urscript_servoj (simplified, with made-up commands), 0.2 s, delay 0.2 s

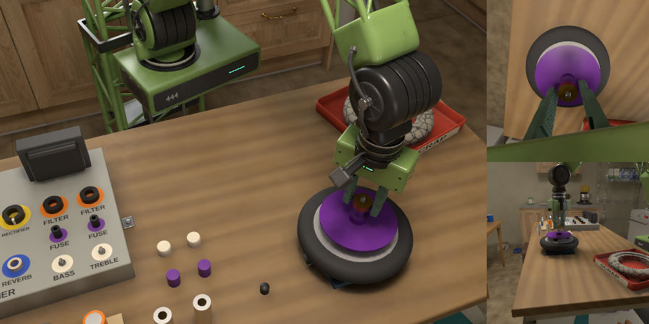R joints 4 31 105 0 44 -114, 806 -47 118, 0 0 -100, -94 -35 0, 38. Torso joints 567. Base. Camera 1106 -507 769, -55 40 -73, 58 81 0
servoj([0.0627, 0.5363, 1.8325, 0.0011, 0.7722, -1.9883])
rq_move(162)
set_torso([0.567])
set_base([0.000, 0.000, 0.0000])

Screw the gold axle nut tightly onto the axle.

servoj([0.0627, 0.5365, 1.8319, 0.0012, 0.7734, -2.6649])
set_base([0.000, 0.000, -0.0003])
